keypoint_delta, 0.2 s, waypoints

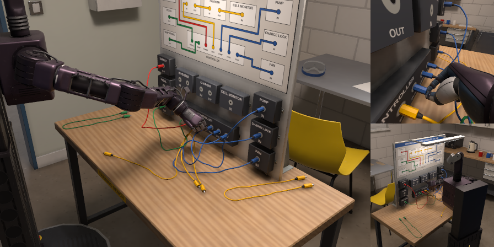R 78 664 1278, 48 82 32, 57 -1 -82, 0, tips 10 32 104, 14 45 106, 5 38 53, -8 36 47, -18 35 43. Base. Camera 1568, 0 45 89, 100 0 0

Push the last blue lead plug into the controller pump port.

R500501500498499505503499498t503493500i500507499m500500505r500499505l501498506 B500500500
